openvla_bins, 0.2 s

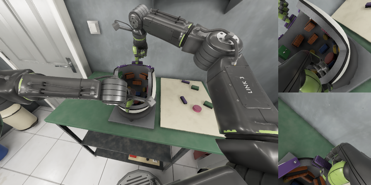R -12 -176 549, -3 86 51, 8 -51 86, 0, tips 16 44 120, 14 74 124, 7 45 63, -10 43 56, -22 42 51. L -49 67 458, -10 70 71, -22 68 -70, 19, tips 14 -22 124, 23 -56 124, 6 -57 124, -10 -43 56, -22 -42 51. Base. Camera 502, 0 -74 -68

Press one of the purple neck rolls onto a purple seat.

128 128 128 128 128 128 0 129 130 125 128 130 131 128 128 128 128 128 128 128 128 128 128 128 128 128 128 128 12 128 128 128 128 128 128 128 128 128 128 128 128 128 128 128 128 128 128
